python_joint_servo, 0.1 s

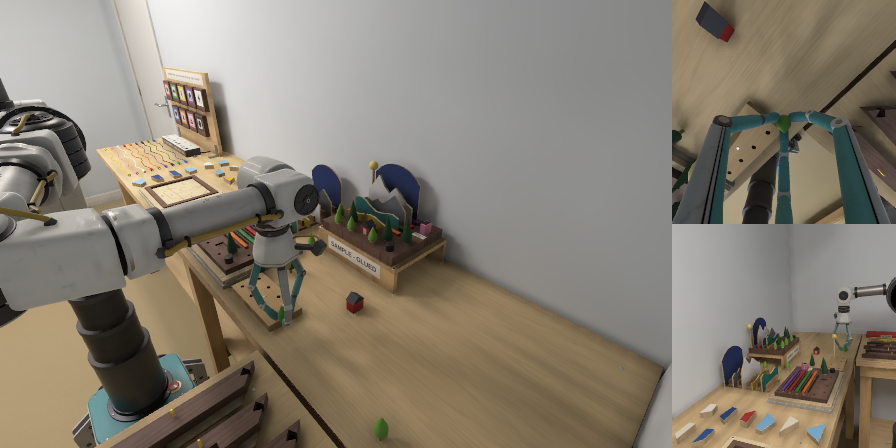R joints 93 109 -97 113 -93 86 -7, 283 -524 55, 0 0 -100, -98 -20 0, 16, tips 0 -14 199, 11 7 199, -14 8 199. Torso joints 376. Base. Camera 31 -996 554, 56 67 -48, 76 -65 -2
arm.servo_j([1.629, 1.904, -1.687, 1.971, -1.621, 1.498, -0.128])
arm.gripper.move(0.016)
arm.move_thumb(0.000, -0.014, 0.199)
arm.move_index(0.011, 0.007, 0.199)
arm.move_middle(-0.014, 0.008, 0.199)
torso.move(0.376)
base.move(0.000, 0.000, 0.000)

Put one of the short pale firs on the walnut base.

arm.servo_j([1.693, 1.898, -1.547, 1.977, -1.561, 1.691, -0.118])
arm.gripper.move(0.001)
arm.move_thumb(0.000, 0.001, 0.193)
arm.move_index(-0.009, -0.005, 0.191)
arm.move_middle(0.007, -0.004, 0.191)
